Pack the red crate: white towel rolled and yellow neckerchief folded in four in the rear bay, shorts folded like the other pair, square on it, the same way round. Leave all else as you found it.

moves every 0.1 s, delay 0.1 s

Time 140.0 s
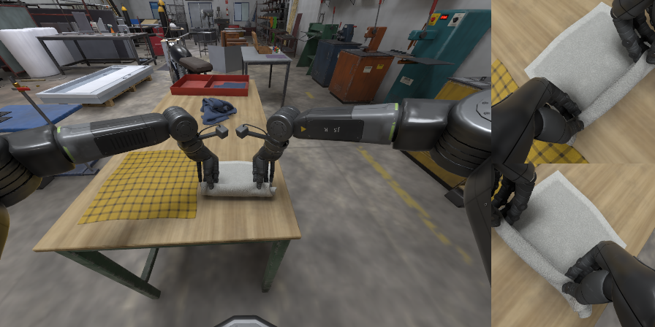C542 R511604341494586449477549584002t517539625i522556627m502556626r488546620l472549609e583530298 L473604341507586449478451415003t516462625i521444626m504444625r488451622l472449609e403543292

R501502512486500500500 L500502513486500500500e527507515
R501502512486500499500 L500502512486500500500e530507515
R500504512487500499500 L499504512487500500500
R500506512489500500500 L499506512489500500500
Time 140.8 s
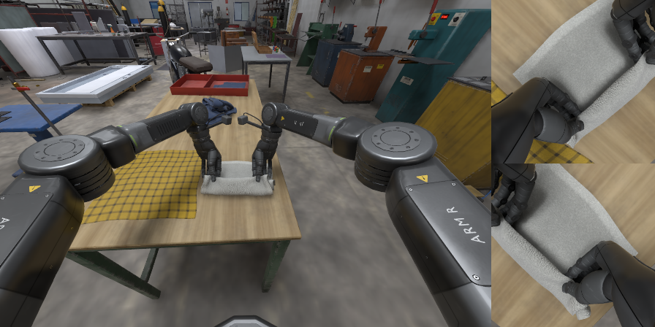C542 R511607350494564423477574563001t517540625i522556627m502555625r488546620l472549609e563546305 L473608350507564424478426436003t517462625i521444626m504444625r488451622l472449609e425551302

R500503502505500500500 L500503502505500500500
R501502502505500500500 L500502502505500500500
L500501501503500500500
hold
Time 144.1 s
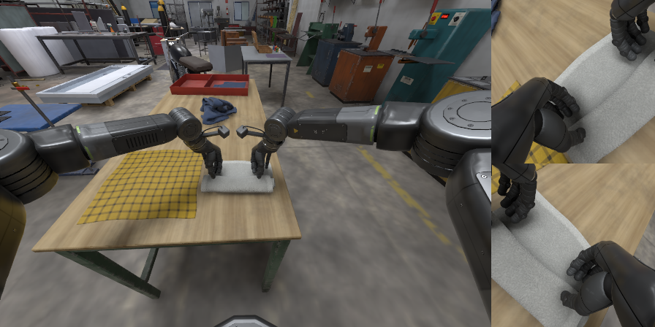C542 R511608357494594467477531592025t515527624i521567625m504567625r488567621l472569609e578532300 L473608357507594468478470407026t515474624i521433625m504433625r487433621l473431609e407544294

R501488493509500500500 L501488493509500500500
R500493489510500500500 L500493489510500500500
R500495486512500500500 L500495486511500500500
R500495485512500501500 L500494485512500500500
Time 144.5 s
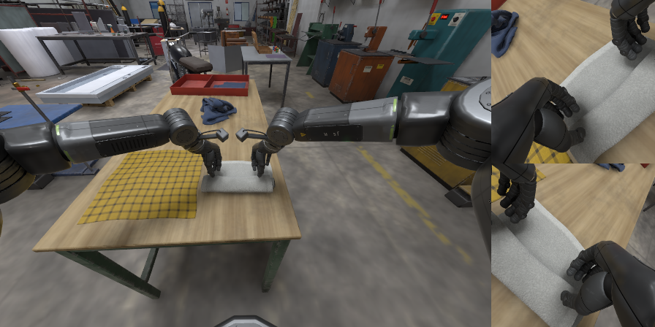C542 R511603355494598482477516596025t515527624i521567625m504567625r488567621l472569609e581526297 L473603355507598482478484404025t515473624i521433625m504433625r487433621l473431609e403540291

R500495484511500501500e510493493 L500494485512500500500
R501495485511500500500e510498495 L501495485511500500500
R501497486512500500500 L500498486511500500500
R500499486512500500500 L501500486512500500500
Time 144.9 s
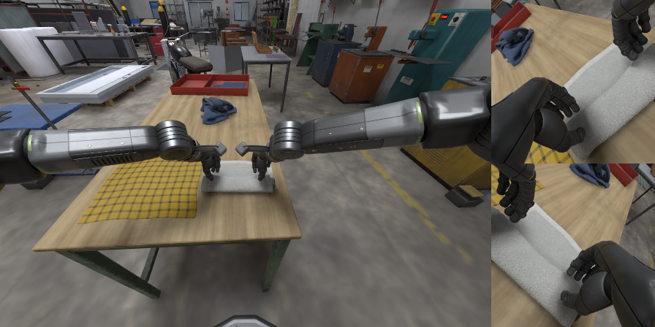C542 R512601350494600498477500597025t515527624i521567625m504567625r488567621l472569609e585521293 L473601350507600498478500402025t515473624i521433625m504433625r487433621l473431609e397539287

R500501486512500500500 L500501486512500500500e492503494
R500501486512500500500 L500501486512500500500
R501501486513500500500 L500500486513500500500
R501501487512500500500 L501502486512500500500
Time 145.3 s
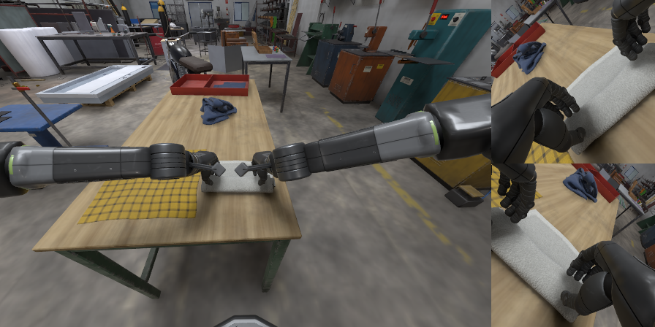C542 R511602346493599513477486596025t515527624i521567625m504567625r488567621l472569609e588522292 L473602346507599513478515404025t515473624i521433625m504433625r487433621l473431609e393540284

R500500492508500501500 L501500491508500500500
hold
R500499499500500500500
hold
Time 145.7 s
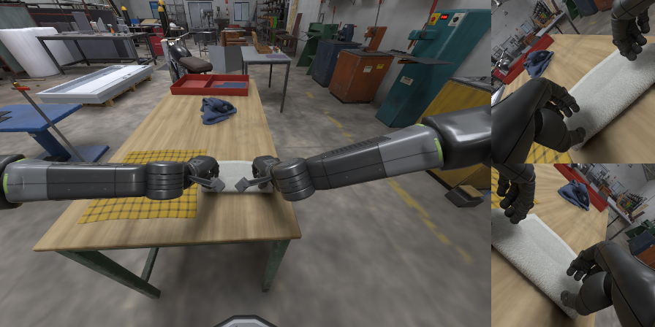C542 R511602343492597524477475594025t515527624i521567625m504567625r488567621l472569609e590525293 L473602343507597525478526406025t515473624i521433625m504433625r487433621l473431609e391543283

hold
R500501499t500494500i500506500m500506500r500506500l500506500 L500501499t500506500i500494500m500494500r500494500l500494500
R501502499501500500500t500489500i500510500m500510500r500510500l500510500 L501502499501500500500t500510500i500490500m500490500r500489500l500490500
R501503499t500491500i500509500m500509500r500509500 L501503500t500509500m500491500l500491500
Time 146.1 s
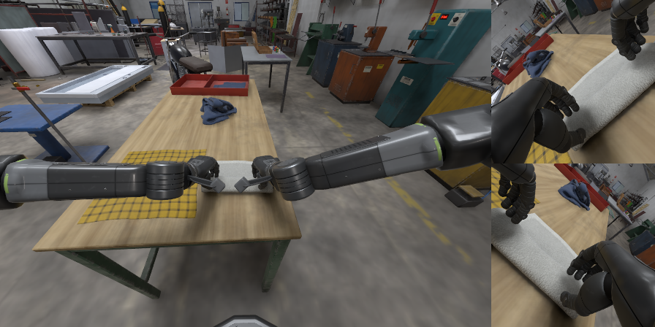C542 R511603343493597524477475594031t515524625i521570625m504570625r488571621l472573610e590525293 L473603343507597525478526406032t515476624i521430625m504430625r487429622l473427609e391543283

R501503499502500500500 L501502500501500500500
R500503499 L500502500501500500500
R500503499501500500500 L500503499502500500500
R500502499501500500500 L500503499
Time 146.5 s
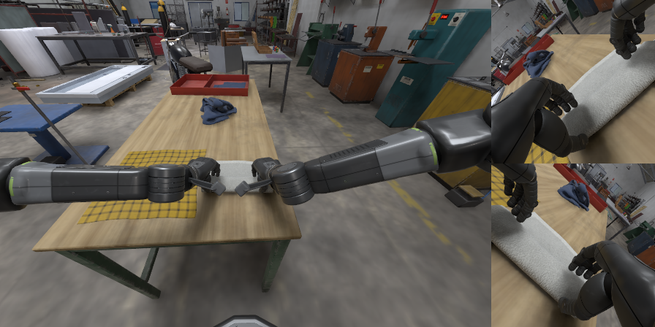C542 R512604343493596526477473593045t515517624i521577625m504577625r488578621l472579609e590526294 L473604343507596526478527406045t515483624i521423625m504423625r487422621l473420609e391545283

R500503499502500500500 L500503499501500500500
R500506499 L500505500
R501509499 L500508499
R501510500 L501510499
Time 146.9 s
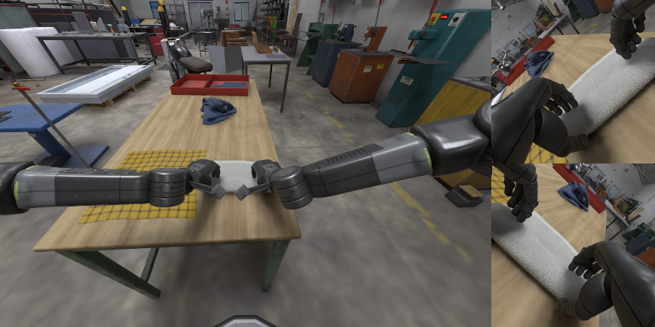C542 R511606343493596528477471593045t515517624i521577625m504577625r488578621l472579609e589528295 L473607343507596528478528407046t515483624i521423625m504423625r487422621l473420609e391546284

R500510499 L501510499e504504503
R500510499 L501510499
R500509499 L500508499
R501506499 L500506499
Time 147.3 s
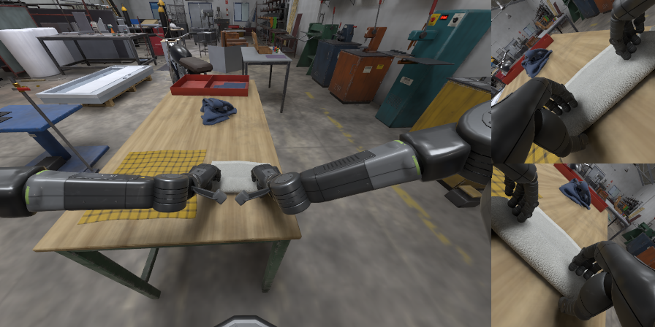C542 R511611343493596528477471593045t515517624i521577625m504577625r488578621l472579609e589532296 L473611344507596528478529407046t515483624i521423625m504423625r487422621l473420609e391549284

hold
hold
hold
Rt500504500i500497500m500498500r500497500l500498500 Lt500496500i500502500m500503500r500503500l500503500
Rt500506500i500495500m500495500r500495500l500496500 Lt500494500i500505500m500505500r500505500l500505500
